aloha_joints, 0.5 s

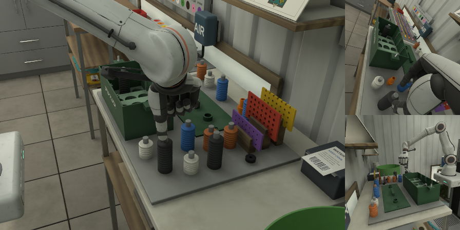R joints 30 14 104 19 85 -134, 546 -105 153, 1 7 -100, 47 88 6, 24, tips 21 34 177, 21 98 178, 9 62 105, -14 57 94, -30 55 85. Torso joints 458. Base. Camera 321 -763 612, 30 80 -52, 94 -35 0
[0.516, 0.247, 1.810, 0.328, 1.478, -2.334, 0.18, 0.021, 0.034, 0.177, 0.021, 0.098, 0.178, 0.009, 0.062, 0.105, -0.014, 0.057, 0.094, -0.030, 0.055, 0.085, 0.458, 0.000, 0.000, 0.000]

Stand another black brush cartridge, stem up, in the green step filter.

[0.514, 0.264, 1.852, 0.381, 1.413, -2.379, 0.09, 0.021, 0.042, 0.177, 0.022, 0.087, 0.179, 0.009, 0.062, 0.106, -0.014, 0.057, 0.093, -0.030, 0.055, 0.085, 0.458, 0.000, 0.000, 0.000]
